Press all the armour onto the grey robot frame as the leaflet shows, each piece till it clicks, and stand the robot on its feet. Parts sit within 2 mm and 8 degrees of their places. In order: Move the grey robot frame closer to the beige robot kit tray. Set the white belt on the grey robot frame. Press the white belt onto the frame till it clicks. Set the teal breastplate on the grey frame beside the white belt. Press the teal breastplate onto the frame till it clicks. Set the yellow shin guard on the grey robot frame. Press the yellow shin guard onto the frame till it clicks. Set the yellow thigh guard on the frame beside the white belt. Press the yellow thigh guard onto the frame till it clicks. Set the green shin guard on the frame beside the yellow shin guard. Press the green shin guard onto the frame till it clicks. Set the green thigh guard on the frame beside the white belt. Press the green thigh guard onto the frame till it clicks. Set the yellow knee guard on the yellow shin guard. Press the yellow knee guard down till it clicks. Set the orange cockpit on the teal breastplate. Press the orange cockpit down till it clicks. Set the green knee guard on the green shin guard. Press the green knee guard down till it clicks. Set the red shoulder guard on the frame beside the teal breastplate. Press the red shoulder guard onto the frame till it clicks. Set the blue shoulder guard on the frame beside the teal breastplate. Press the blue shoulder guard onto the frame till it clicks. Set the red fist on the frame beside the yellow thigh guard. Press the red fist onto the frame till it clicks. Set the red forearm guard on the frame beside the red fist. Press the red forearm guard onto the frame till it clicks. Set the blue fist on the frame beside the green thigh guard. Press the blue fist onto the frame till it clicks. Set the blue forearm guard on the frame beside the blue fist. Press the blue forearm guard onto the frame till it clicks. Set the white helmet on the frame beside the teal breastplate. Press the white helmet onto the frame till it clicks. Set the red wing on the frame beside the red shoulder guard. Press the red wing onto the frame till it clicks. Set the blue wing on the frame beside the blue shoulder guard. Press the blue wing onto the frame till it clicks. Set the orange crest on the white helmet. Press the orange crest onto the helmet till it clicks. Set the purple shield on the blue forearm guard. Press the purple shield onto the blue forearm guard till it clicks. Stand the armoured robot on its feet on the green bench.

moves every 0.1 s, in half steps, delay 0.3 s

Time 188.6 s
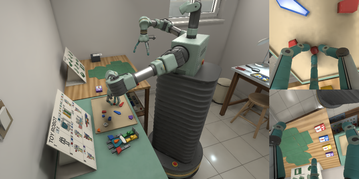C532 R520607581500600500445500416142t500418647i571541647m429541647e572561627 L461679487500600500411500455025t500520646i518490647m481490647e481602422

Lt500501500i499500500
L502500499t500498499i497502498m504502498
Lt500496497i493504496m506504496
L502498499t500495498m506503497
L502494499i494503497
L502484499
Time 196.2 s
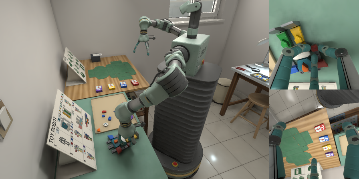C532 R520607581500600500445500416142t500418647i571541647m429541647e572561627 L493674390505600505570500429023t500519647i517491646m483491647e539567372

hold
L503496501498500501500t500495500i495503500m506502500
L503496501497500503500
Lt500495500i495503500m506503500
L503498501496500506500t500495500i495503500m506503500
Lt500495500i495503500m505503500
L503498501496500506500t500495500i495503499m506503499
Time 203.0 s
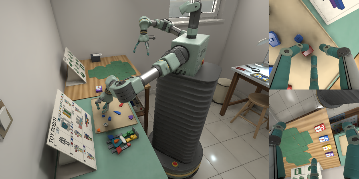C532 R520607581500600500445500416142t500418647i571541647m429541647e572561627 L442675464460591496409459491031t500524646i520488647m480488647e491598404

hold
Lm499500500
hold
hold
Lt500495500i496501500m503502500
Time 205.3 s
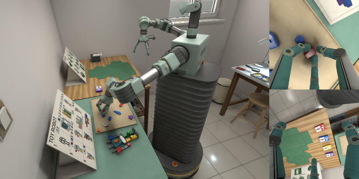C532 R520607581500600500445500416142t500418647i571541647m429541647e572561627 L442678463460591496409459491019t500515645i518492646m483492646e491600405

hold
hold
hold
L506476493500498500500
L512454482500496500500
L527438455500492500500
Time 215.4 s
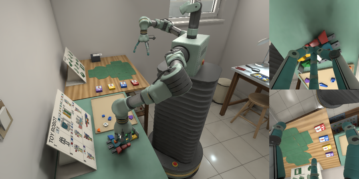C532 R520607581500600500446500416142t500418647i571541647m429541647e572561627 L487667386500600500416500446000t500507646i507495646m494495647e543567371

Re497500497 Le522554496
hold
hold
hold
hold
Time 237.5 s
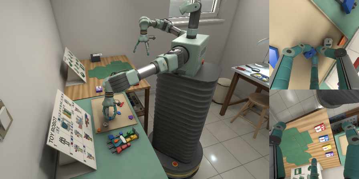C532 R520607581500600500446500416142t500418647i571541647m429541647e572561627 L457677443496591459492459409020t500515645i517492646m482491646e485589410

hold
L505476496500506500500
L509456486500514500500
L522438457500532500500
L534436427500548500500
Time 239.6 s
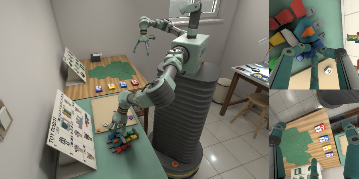C532 R520607581500600500446500416142t500418647i571541647m429541647e572561627 L472674406468592478424461448020t500515645i517492646m482491646e529581374

L503506501
L503504501
L503504501
hold
hold
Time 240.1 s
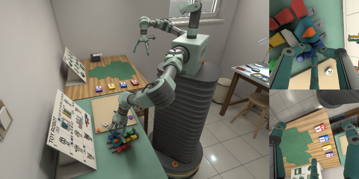C532 R520607581500600500446500416142t500418647i571541647m429541647e572561627 L472676406468592479424461448020t500515645i517492646m482491646e529581374

hold
hold
Lt500501500i495501498
Lt500504501i498499500m502499500
Lt500507502i502497501m499498501
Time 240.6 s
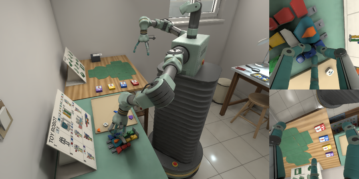C532 R520607581500600500446500416142t500418647i571541647m429541647e572561627 L472677406468592479424461448020t500515645i517492646m482491646e529581375

Lt500507502i503496501m498497501
Li503496500
Lm499498500
L502494499t500501500i503496500
L504486499
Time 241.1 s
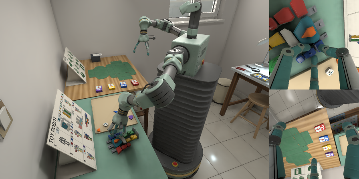C532 R520607581500600500446500416142t500418647i571541647m429541647e572561627 L472677406468592479424461448027t500522647i519491647m481490647e529581375

L504478499
L504468500
L503468501i500501500
hold
Li499502500
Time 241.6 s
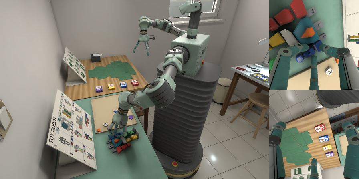C532 R520607581500600500445500416142t500418647i571541647m429541647e572561627 L472675406468592479424461448031t500523647i521487646m480488647e530581374

hold
hold
L502496499504500494500t500495500i497502500m504502500
L503496501508500488500i496502500m504503500
L503498501511500483500t500495500m504503500
L503498503512500480500t500495500i496502500m504503500
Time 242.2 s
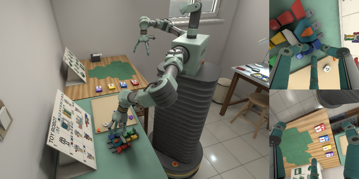C532 R520607581500600500445500416142t500418647i571541647m429541647e572561627 L472672406468592479424461448031t500523647i520488646m480488647e531580374

L503498501514500480500t500495500i496502500m505503500
L505498502514500480500t500495500i496502500
L505498502514500480500t500495500i496502500m505503500
L505498502514500480500t500495500i496502500m505503500
L505498502514500480500t500495500i496502500m505503500
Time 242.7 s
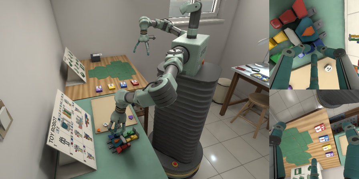C532 R520607581500600500446500416142t500418647i571541647m429541647e572561627 L472672406477596485421473446018t500516647i516491646m485492647e531580374

L506498504514500480500t500495500i496503500m505503500
L508500503514500480500t500495500i496503500m505503500
L506500504514500480500t500496500i496503500m505502500
L505504502i495503500m504502499
L503508503i497502499
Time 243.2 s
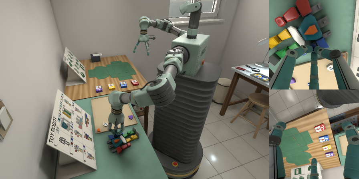C532 R520607581500600500446500416142t500418647i571541647m429541647e572561627 L473672407490599493418487444005t500509647i511494647m491495647e529580374

L504514500t500494497i494503497m507505496
L503518501i495503497
L503518501t500493497i495503497m508505496
L504518500t500492496i493504496m510507494
L504518499
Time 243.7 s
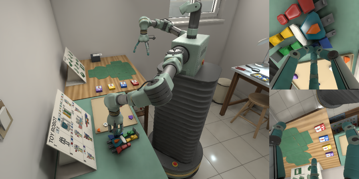C532 R520607581500600500446500416142t500418647i571541647m429541647e572561627 L474674407500600500418500443000t500507648i507496647m494496648e527580375

hold
L504506499
L504496499
L504482499e509502496
L504468499e513502495
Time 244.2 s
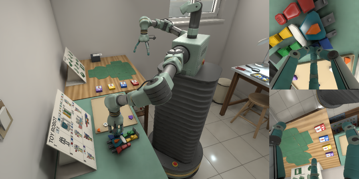C532 R521607582500600500446500416142t500418647i571541647m429541647e572561627 L474675408499600500418499443000t500506647i506497646m495496648e526580376

L504450500
L504438500i493505496
L504450500t500491495i492505495m511508493
L503468501t500490495i490506494m512508492
Lt500489494i489506493m514509491
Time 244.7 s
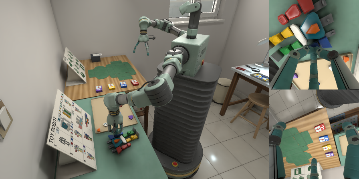C532 R520607581500600500446500416142t500418647i571541647m429541647e572561627 L474673407500600500418500443000t500506648i506496646m495496648e528580375

Lt500488493i488507492m515509490
Lt500487493i487508492m516510490
Lt500493497i494503497m508505495
L498494507500502500500t500496498i497502498m505504496
L489490517500504500500t500507499i505497499m496498498
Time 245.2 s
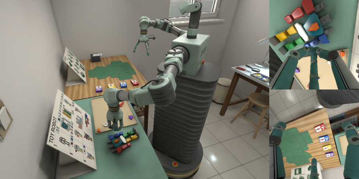C532 R520607581500600500446500416142t500418647i571541647m429541647e572561627 L474666407500600500418500443000t500506647i506496646m494496648e530579374

L474488534500510500500t500516499i514491500m486492499
L461488548500516500500t500520499i517490500m483490499
L447490562500522500500t500516500
L438492572500524500500
L434500577500526500500t500502500i503499500m496499500
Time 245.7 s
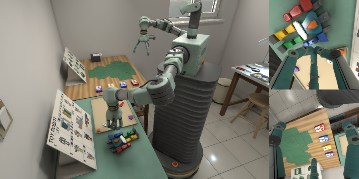C532 R521607581500600500446500416142t500418647i571541647m429541647e572561627 L473665409500600500417500445007t500512647i510494646m491494646e528579375

L434506579500528500500
L440518573500526500500
L451530562501524502500
L465538544501518502500
L480540527
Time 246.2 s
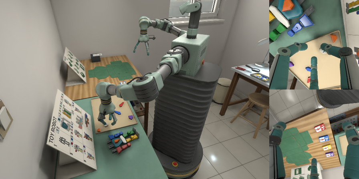C532 R520607581500600500446500416142t500418647i571541647m429541647e572561627 L461665422500600500409500459039t500527647i524486646m476487646e513581382

L490530513
L498518505
hold
hold
hold
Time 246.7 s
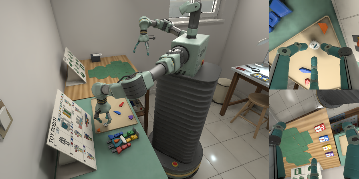C532 R520607581500600500446500416142t500418647i571541647m429541647e572561627 L453671431500600500405500469038t500527647i524486646m476487646e503583390

L503508501
L504518500
L504528500
L504528500
L503524501
L503518501
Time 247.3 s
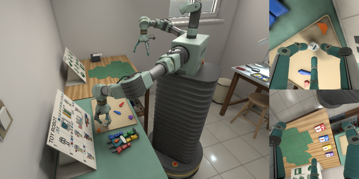C532 R520607581500600500445500416142t500418647i571541647m429541647e573561627 L453674431500600500405500470038t500527647i524486646m476487646e502584390

hold
hold
hold
hold
Lt500495500i496502500m504502500
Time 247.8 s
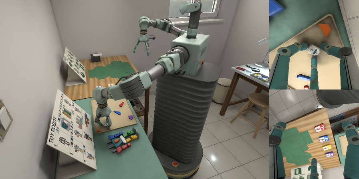C532 R520607581500600500445500416142t500418647i571541647m429541647e572561627 L453679431500600500405500470038t500527647i524486646m476487646e501585392

hold
Lt500495500m504502500
Lt500495500i496502500m504502500
Lt500499500i496502500m504502500
Lt500498499i499501499m502501499
Lt500495497i494503497m506503497
L502498499t500495498i495503497m505503497
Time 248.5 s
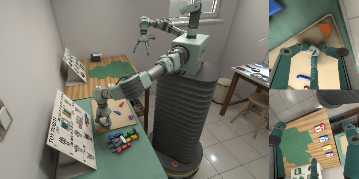C532 R520607581500600500446500416142t500418647i571541647m429541647e572561627 L453679431500600500405500470030t500522647i520488647m480489647e501585392

L502496499
L503492501
L503484501
L503472501
L502470499
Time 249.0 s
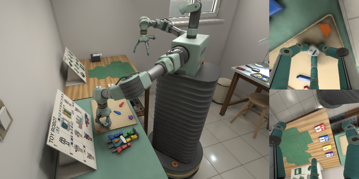C532 R520607581500600500445500416142t500418647i571541647m429541647e572561627 L453679431500600500405500470028t500521646i520488646m481489646e501585392

hold
hold
L503494501
hold
hold
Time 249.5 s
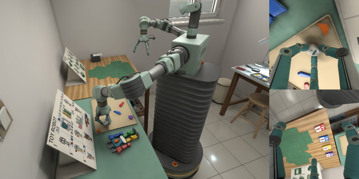C532 R520607581500600500446500416142t500418647i571541647m429541647e572561627 L453676431500600500405500470028t500521646i520488646m481489646e502584391

L504484500500502500500
L505472496500506500500
L508458486500524500500
L511450474500544500500
L517450457500564500500
L522456442500574500500
L526464430498584501500
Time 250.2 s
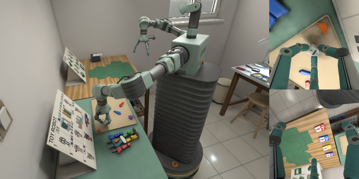C532 R520607581500600500446500416142t500418647i571541647m429541647e572561627 L453673430500600500404500473028t500521646i520488646m481489646e503583390

Re497500499 L528474423498590501500e553494464
L530482417498596501500
L529490416500600500500
L531496415500602500500
L531500415500604500500
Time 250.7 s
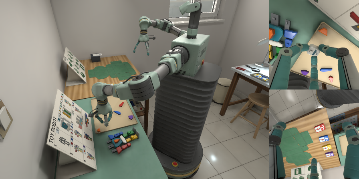C532 R520607581500600500446500416142t500418647i571541647m429541647e572561627 L457665420500600500402500521028t500521646i520488646m481489646e512580383

L530504417500600500500e541492478
L530512417498596501500e537492484
L528522424498590501500e531496486
L525530432498584501500e520500490
L520536447500574500500
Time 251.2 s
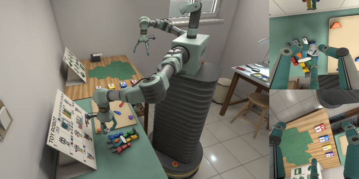C532 R520607581500600500446500416142t500418647i571541647m429541647e573561627 L462665403500600500437500578028t500521646i520488646m481489646e523579377

L514540460500562500500
L510536477500542500500
L506530489
hold
hold
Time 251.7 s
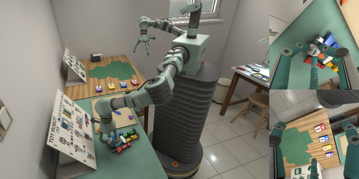C532 R520607581500600500445500416142t500418647i571541647m429541647e573561627 L466670391500600500483500599028t500521646i520488646m481489646e527578375

L503500501
hold
hold
hold
L502500499
L502504499502500499500
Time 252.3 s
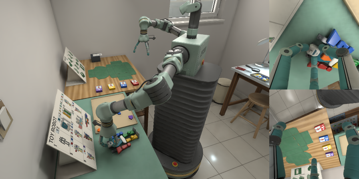C532 R520607581500600500445500416142t500418647i571541647m429541647e573561627 L467675389500600500497500600028t500521646i520488646m481489646e526579376

L504506499
L504506499
L502504499
L503504501i495504498m504501498
hold
hold
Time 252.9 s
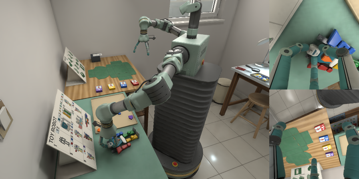C532 R520607581500600500445500416142t500418647i571541647m429541647e573561627 L467676389500600501497499600028t500521646i520488646m481489646e525579376

hold
Lt500497499i496502498m503502499
Lt500499500i499501500m501501500
Lt500501500i501500500m499500500
Lt500503500i502499500m498499500
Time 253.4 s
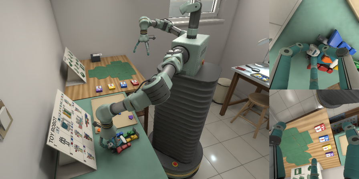C532 R520607581500600500446500416142t500418647i571541647m429541647e573561627 L467677389500600501497499600028t500521646i520489646m481488645e525579376

hold
hold
Li499500500
L502490499m498499500
L502482499
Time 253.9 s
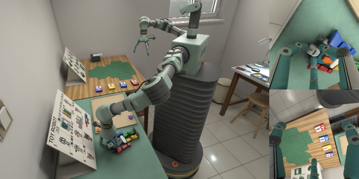C532 R520607581500600500445500416142t500418647i571541647m429541647e573561627 L467677389500600501497499600031t500522646i522488646m480488645e525579376

L502470499
L503464501t500502500m500501500
L504470500i501500500m500501501
hold
hold
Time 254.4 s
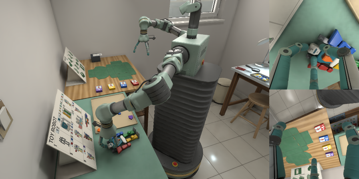C532 R520607581500600500446500416142t500418647i571541647m429541647e573561627 L467676388500600501497499600033t500523646i521488646m478487645e526579376

Li500499500
hold
hold
L503496501500528500500t500492500i493504500m507504500
L503496501500556500500t500489500i490506500m510506500
L501498502500582500500t500491500i493505500m507504500e494498502
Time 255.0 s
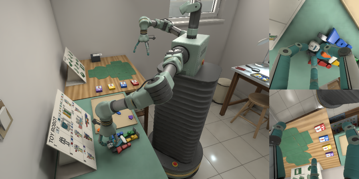C532 R520607581500600500445500416142t500418647i571541647m429541647e573561627 L467672388500600501497499600034t500525646i522487646m478487646e527578375

L503498501500594500500t500493497i491506495m510506495
L501498502501596502500t500498500i498501500m503501500
L503498501499598503500t500493498i491505496m509505496
L503498501499598503500t500486493i483510489m517510489e494498502
L503498501498592501500t500501501i501499501m498499501
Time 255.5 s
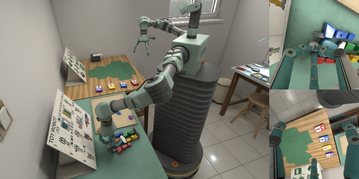C532 R520607581500600500446500416142t500418647i571541647m429541647e573561627 L467672389501600501537499593011t500514645i512494645m489493645e527577375

L502506499500568500500t500498499i497501499m503502499
L502516499t500505503i505496504m494496504
L502526499500516500500
L503530501
L503528501
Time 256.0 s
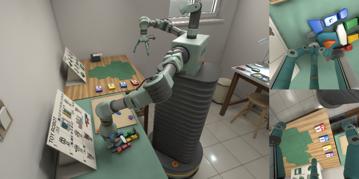C532 R520607581500600500446500416142t500418647i571541647m429541647e573561627 L467673389500600500583500556001t500510644i507496643m493496644e526577376

L503530501i502499501
Lt500503502i503499502m498499502
Li502500501m498500501
L502518499t500499500i497503499m503502499
L502504499t500495498i493505496m507505496
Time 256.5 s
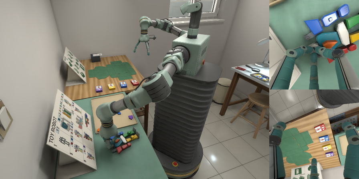C532 R521607582500600500446500416142t500418647i571541647m429541647e572561627 L467675389499600500585501553008t500511645i510493645m490493645e524577376

L502488499t500492497i489508494m511507494
L499470498t500494497i491506495m509506495e514500492
L502448499t500501500i498501499m502501499
L505434502t500506503i505496503m495496503
L508446503i506495504m494495504
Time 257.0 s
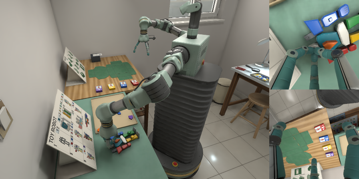C532 R520607581500600500445500416142t500418647i571541647m429541647e572561627 L467676389500600500585500553000t500507644i507496644m492497644e524577376

L507466502i505496503m495496503
Li502499501m499499501
hold
hold
hold
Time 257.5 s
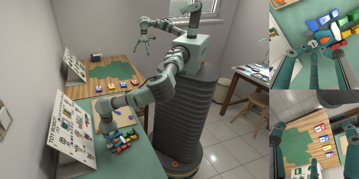C532 R521607582500600500445500416142t500418647i571541647m429541647e573561627 L467667389500600500585500553012t500513646i512492647m487493647e529576375

L503496501t500504501i502499501m497498501
Lt500520506i517490506m483490506
Lt500541506i538478506m462478506
Lt500553502i551470500m449470500
Lt500548495i545474494m455474494
